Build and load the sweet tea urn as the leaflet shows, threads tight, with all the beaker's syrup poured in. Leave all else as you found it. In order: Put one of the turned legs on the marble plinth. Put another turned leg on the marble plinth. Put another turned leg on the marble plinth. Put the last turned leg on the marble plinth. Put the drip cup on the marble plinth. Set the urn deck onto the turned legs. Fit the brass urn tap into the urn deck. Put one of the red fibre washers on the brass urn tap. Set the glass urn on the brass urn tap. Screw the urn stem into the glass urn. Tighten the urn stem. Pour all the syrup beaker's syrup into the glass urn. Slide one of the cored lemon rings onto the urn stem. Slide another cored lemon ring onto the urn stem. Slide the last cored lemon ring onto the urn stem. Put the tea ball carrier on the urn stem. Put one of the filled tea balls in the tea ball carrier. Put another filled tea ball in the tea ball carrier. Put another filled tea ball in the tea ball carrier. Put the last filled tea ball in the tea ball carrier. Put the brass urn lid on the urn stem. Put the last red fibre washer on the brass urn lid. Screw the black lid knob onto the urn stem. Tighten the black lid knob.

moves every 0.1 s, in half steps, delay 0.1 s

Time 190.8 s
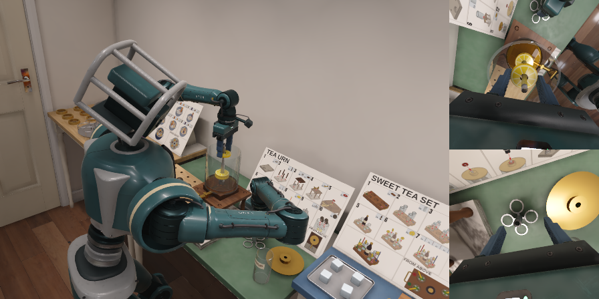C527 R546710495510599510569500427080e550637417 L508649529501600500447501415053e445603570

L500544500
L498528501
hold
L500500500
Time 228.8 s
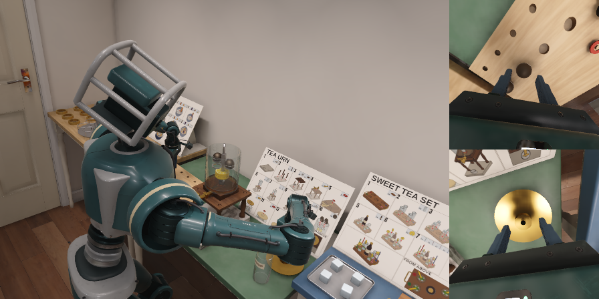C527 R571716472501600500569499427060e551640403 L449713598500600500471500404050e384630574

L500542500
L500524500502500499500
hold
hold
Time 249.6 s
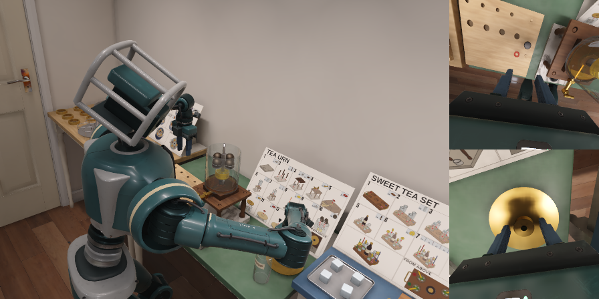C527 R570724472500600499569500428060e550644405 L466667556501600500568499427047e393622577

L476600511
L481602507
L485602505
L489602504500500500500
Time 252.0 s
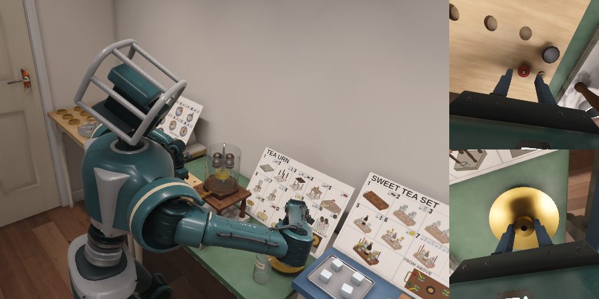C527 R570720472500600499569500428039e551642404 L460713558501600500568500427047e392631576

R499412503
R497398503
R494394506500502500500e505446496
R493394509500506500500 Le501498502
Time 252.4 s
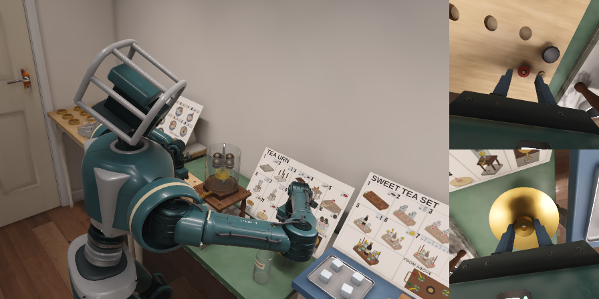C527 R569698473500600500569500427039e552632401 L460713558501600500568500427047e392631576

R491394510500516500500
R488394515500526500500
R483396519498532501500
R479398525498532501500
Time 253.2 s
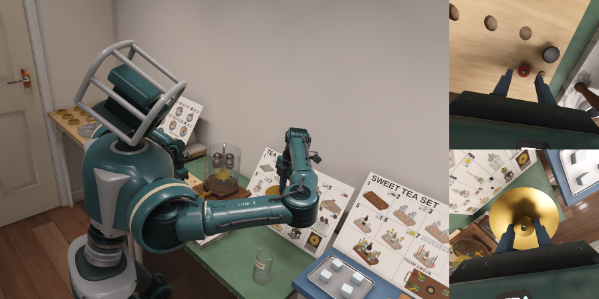C527 R559655484499600500534500406039e550612412 L460713558501600500568500427047e392631577

R441440566499532498500
R440446569500532500500
R439448571500532500500
R439448571500532500500
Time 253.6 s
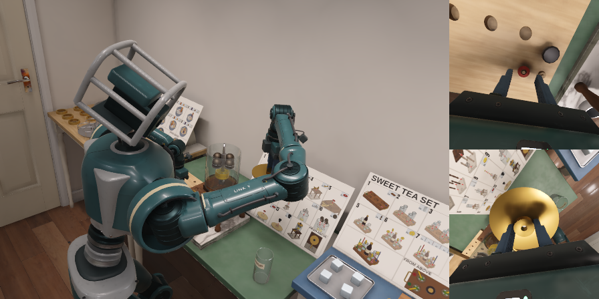C527 R547643499500600499510499401039e545605427 L460713558501600500568500427047e392631577

R438448569502532499500e458460571
R438448569502532499500e451462569
R438452569500532500500e444468574
R440460569500530500500e441474572
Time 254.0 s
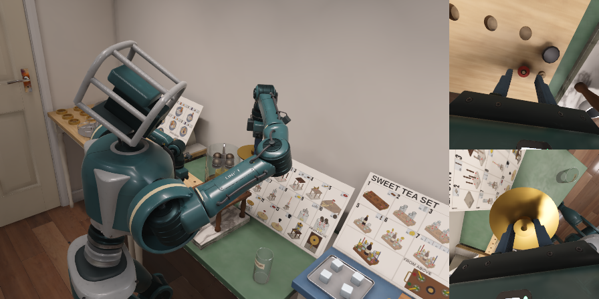C527 R535633512500600499489499401039e537599438 L460713558501600500568500427047e392631577

R450478556502524499500
R465496538502518499500
R484504521500510500500
hold
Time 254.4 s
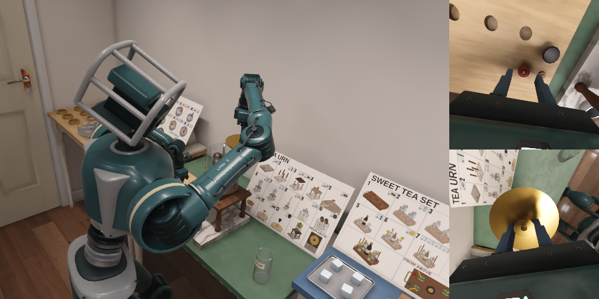C527 R526630523500600500472500404039e527595451 L460713558501600500568500427047e392631577

hold
hold
R473500508
R449500517
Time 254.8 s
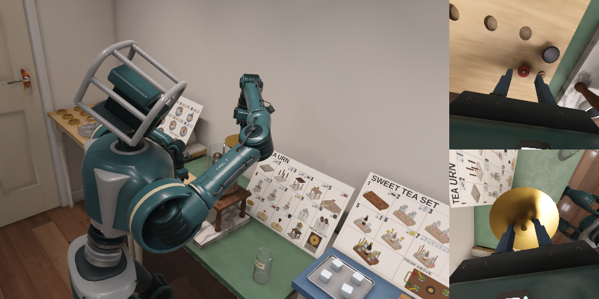C527 R525630523500600499472499404039e527596452 L460713558501600500568500427047e392631577

R441500519502500499500 L500500500
R449502517
R458502513
R465502510
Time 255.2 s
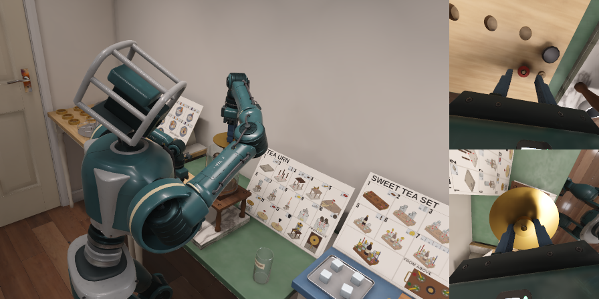C527 R513631528500600500472500404039e522595456 L460713558501600500568500427047e392631577

R473502508
R482502504
R492508503
R496518501
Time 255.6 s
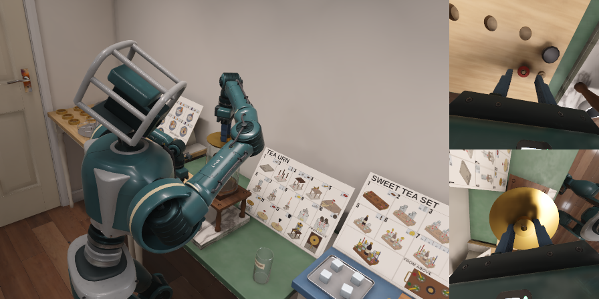C527 R509631529500600500472500404039e521595457 L460713558501600500568500427047e392631577

R500526500e507506495
R502524499
R502512499
R500504500
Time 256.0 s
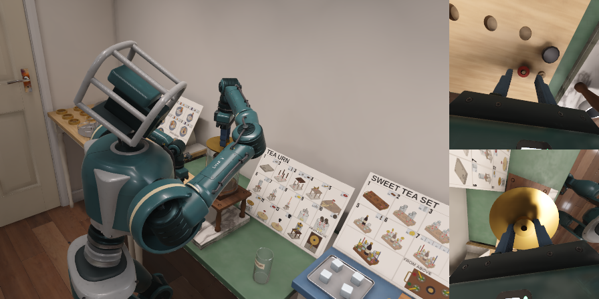C527 R509637529500600500472500404039e522597457 L460713558501600500568500427047e392631577

hold
hold
R500514500
R499528503
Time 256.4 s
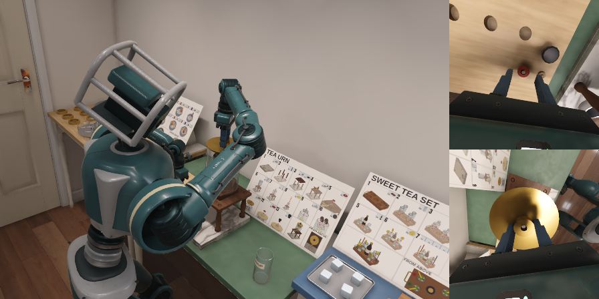C527 R508638529500600500472500404039e523598457 L460713558501600500568500427047e392631577

R499532503
R501524502
R500512500
hold
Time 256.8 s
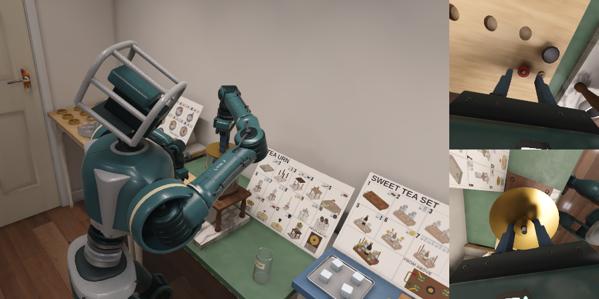C527 R508643529500600500472500404039e524600457 L460713558501600500568500427047e392631577

hold
hold
hold
R500502500500500500513 L500500500500500500497
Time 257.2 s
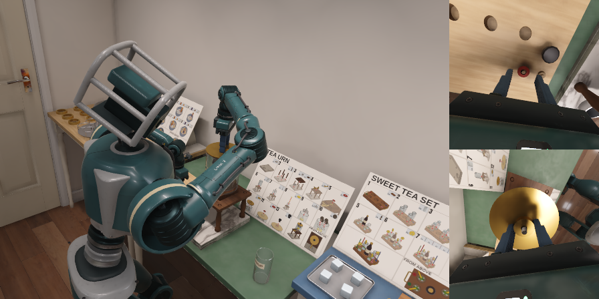C527 R508643529500600500472500404039e524600457 L460713558501600500568500427047e392631577

hold
L500500500500500500497
hold
R500496500 L500504500500500500497
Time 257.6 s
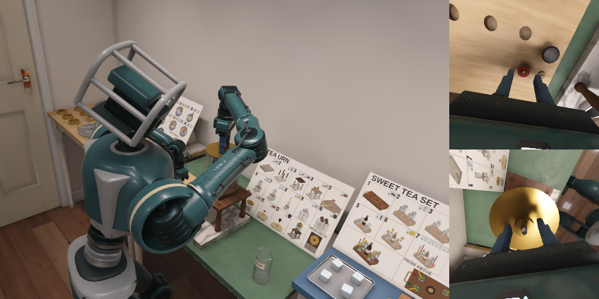C527 R508643529500600500472500404052e524600457 L460713558501600500568500427041e392631577

R500478500 L500514500
R504468494 L498524501
R523476477 L498526501
R548490457 L500522500
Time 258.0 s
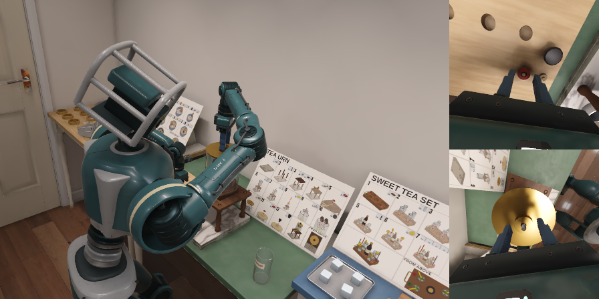C527 R510638527500600500472500404052e525598455 L460718558501600500568499427038e393632577

R566496440e552494437
R570498430
R569498422
R564500419
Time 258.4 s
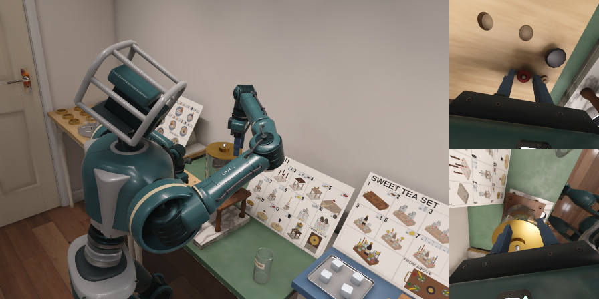C527 R523638515500600500472500404052e533598445 L460719558501600500568500427038e394632577

R558498413 L500500500
R549498408e535502409
R542500406e528500407
R536500406499500498500
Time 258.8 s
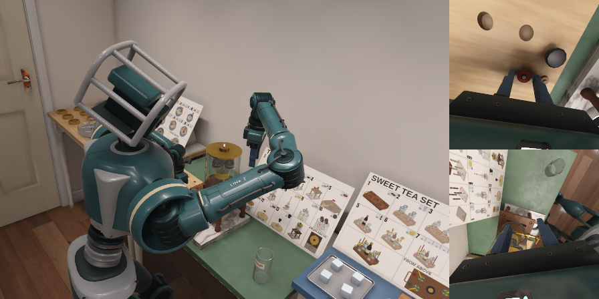C527 R535638496500600500472500404052e543599426 L460719558501600500568500427038e394632577

R531498404
R526498408
R520498425
R513500448
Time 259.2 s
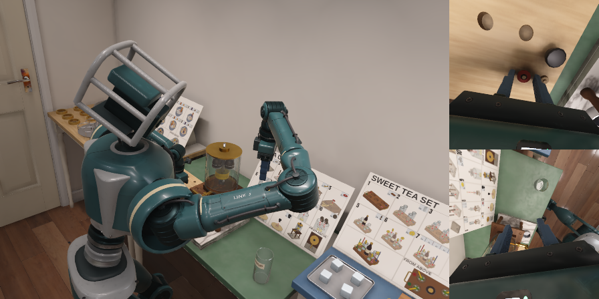C527 R541638474501600501472501404052e547602402 L460719558501600500568500427038e394632577

R508500474
hold
hold
hold
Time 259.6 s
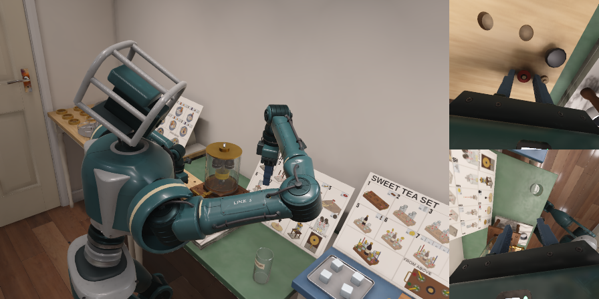C527 R542638471501600500472500404052e547603399 L460719558501600500568500427038e394632577

hold
L500500500500500500497
hold
hold
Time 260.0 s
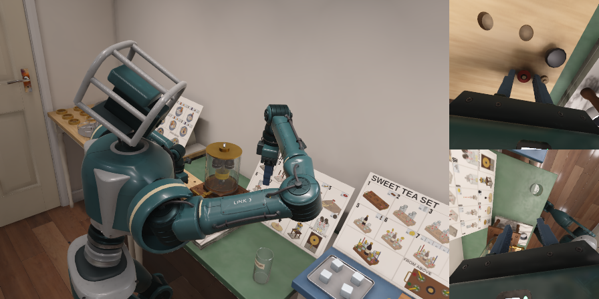C527 R542638471501600500472500404052e547603399 L460719558501600500568500427035e394632577

L500500500500500500497
hold
L500500500500500500497
hold
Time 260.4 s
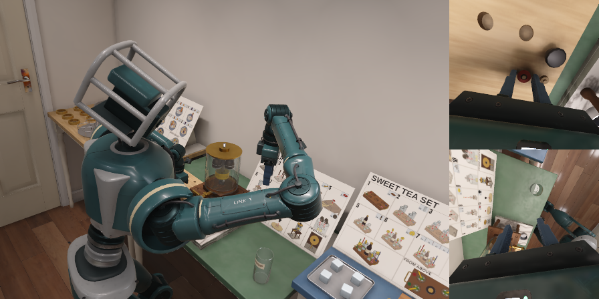C527 R542638471501600500472500404052e547603399 L460719558501600500568500427029e394632577

L500500500500500500497
hold
L500500500500500500497
hold
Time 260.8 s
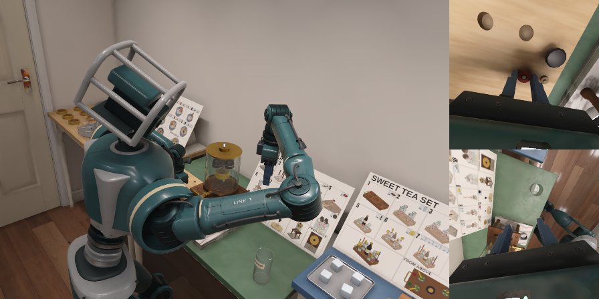C527 R542638471501600500472500404052e547603399 L460719558501600500568500427027e394632577

hold
L500496500
L500482500
L500466500
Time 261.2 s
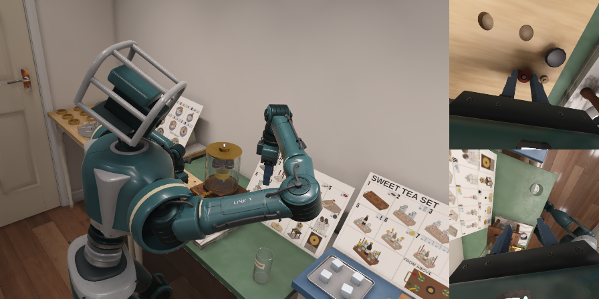C527 R542638471501600500472500404052e547603399 L460718558501600500568500427027e394632577

L500448500
L502430499
L504410499
L506398498
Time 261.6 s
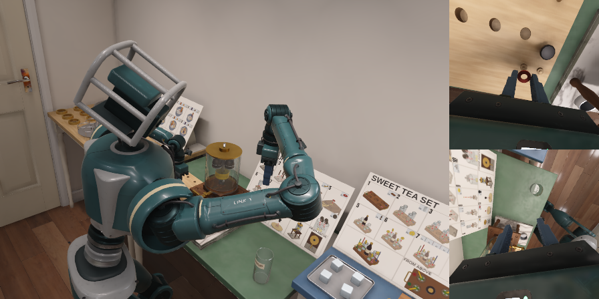C527 R542638471501600500472500404052e547603399 L460705558501600500568499427027e390630576

L507394495
L508394493
L512394491e514476503
L517394489e524468506
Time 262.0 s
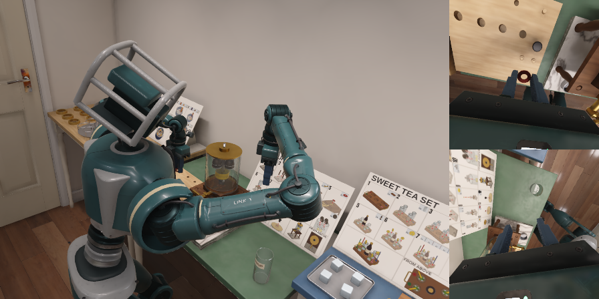C527 R542638471501600500472500404052e547603399 L461682557501600500568499427027e387627575

L522396486
L527398482
L538402476
L548408468
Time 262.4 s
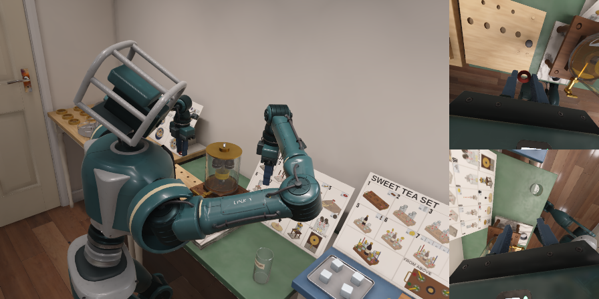C527 R542638471501600500472500404052e547603399 L467657553501600500568500427027e398618577

L558420460
L566430453
L571436451e590442489
L573438450e588440479
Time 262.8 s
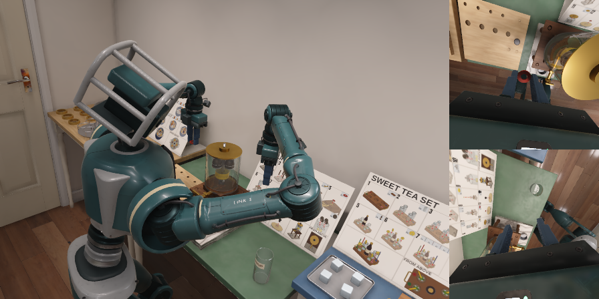C527 R542638471501600500472500404052e547603399 L479643545500600500568500427027e411609578

L575440447
L576444447
L578454446
L571472449
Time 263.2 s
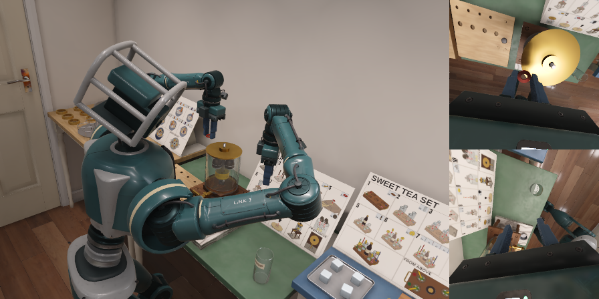C527 R542638471501600500472500404052e547603399 L497629532500600500568500427027e436595570

L550504463
L531524480
L512520493
L504508499
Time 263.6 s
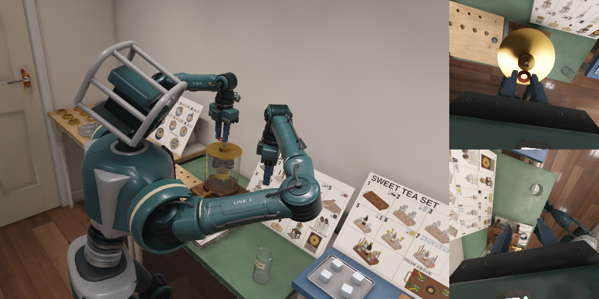C527 R542638471501600500472500404052e547603399 L505631526500600500568500427027e443594566

hold
hold
L507504508
L514506516
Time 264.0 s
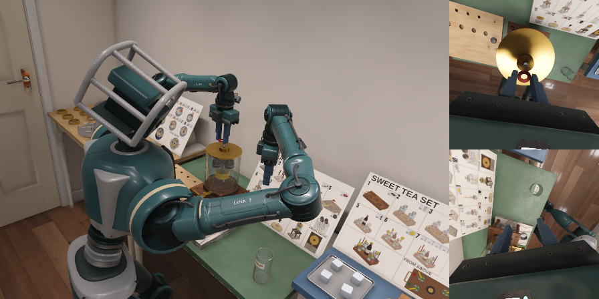C527 R542638471501600500472500404052e547603399 L506632527501600500568500427027e444595566

L516508514
L512508509
L506514504
L501520502
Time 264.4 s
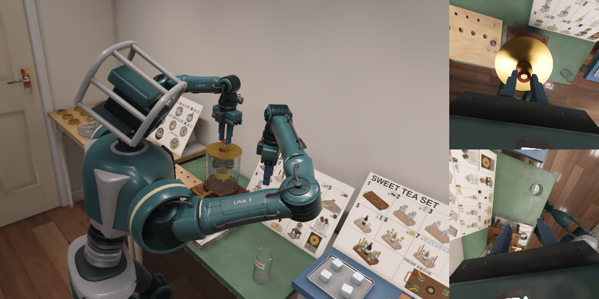C527 R542638471501600500472500404052e547603399 L508633529500600500568500427027e445596567

L498526501
L498524501
L500516500
hold
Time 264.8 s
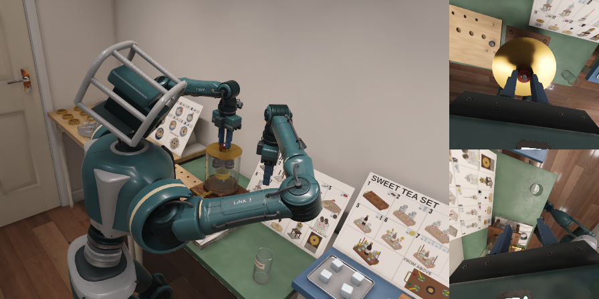C527 R542638471501600500472500404052e547603399 L508639529500600500568500427027e445598568

hold
hold
L500500500500500500517
hold
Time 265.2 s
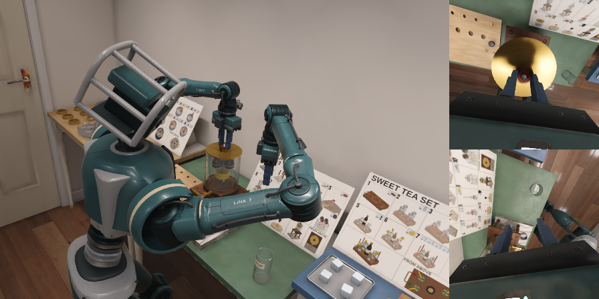C527 R542638471501600500472500404052e547603399 L508639529500600500568500427027e445598568

hold
hold
L500494500
L500484500
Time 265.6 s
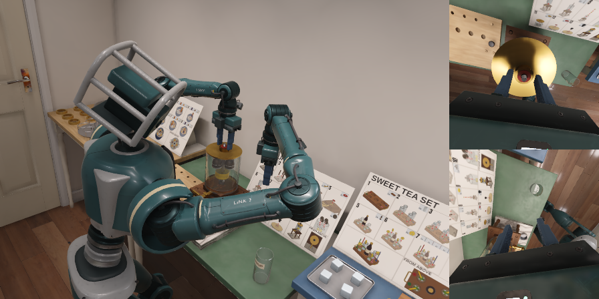C527 R542638471501600500472500404052e547603399 L508638529500600500568500427044e445598568

L499468503e495480493
L496452506
L481452518500496500500
L457470539500488500500
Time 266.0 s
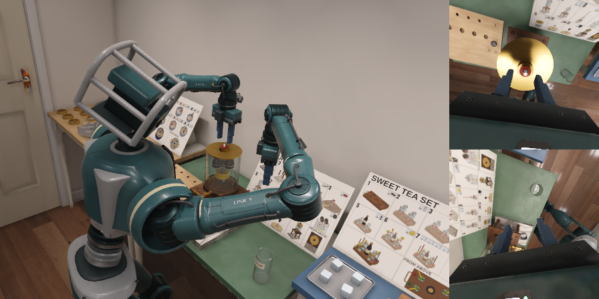C527 R542638471501600500472500404052e547603399 L507631530501600500568500427044e444595567

L440500558500482500500
L437532561500478500500
L440554558500478500500
L443564555500478500500
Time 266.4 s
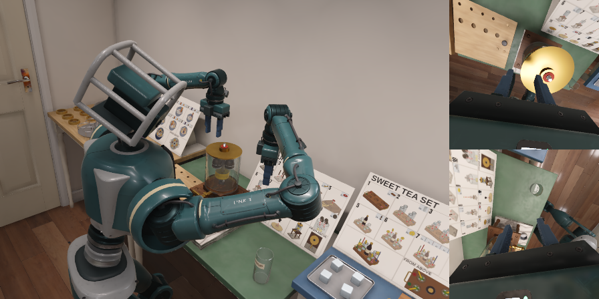C527 R542638471501600500472500404052e547603399 L495633542501600500578499437044e431598572

L446568551500478500500
L451574547501478502500
L459582540501478502500
L465588532500478500500e451540507
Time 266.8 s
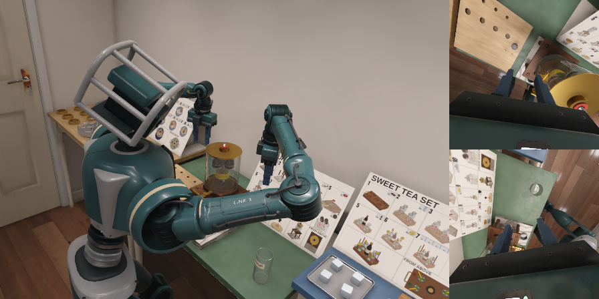C527 R542638471501600500472500404052e547603399 L484649552501600500587499451044e416608577

L473594525500476500500e457534505
L478596521500476500500
L483598517500478500500
L488600513500478500500
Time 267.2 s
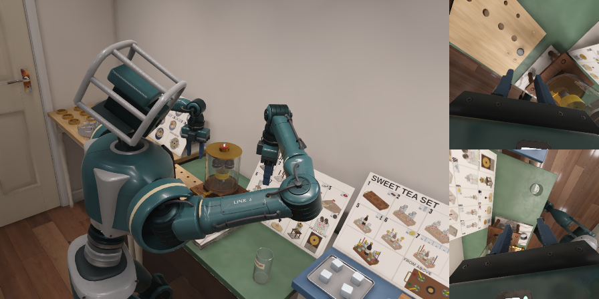C527 R542638471501600500472500404052e547602399 L479669558501600500594499467044e407616579

L491600510500478500500
L492600507500478500500
L493598505500478500500
L495598504500478500500e513520502
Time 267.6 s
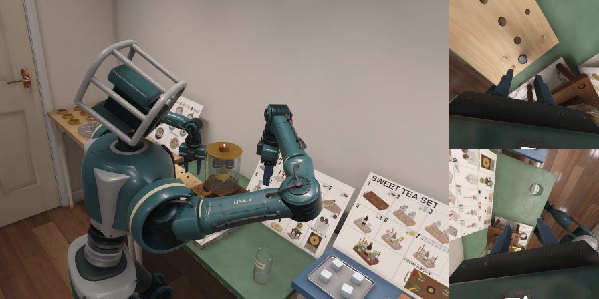C527 R542638471501600500472500404052e547603399 L477691560500600500599500483044e405623579

L496586501502482499500
L498568501502486499500
L500544500500490500500
hold
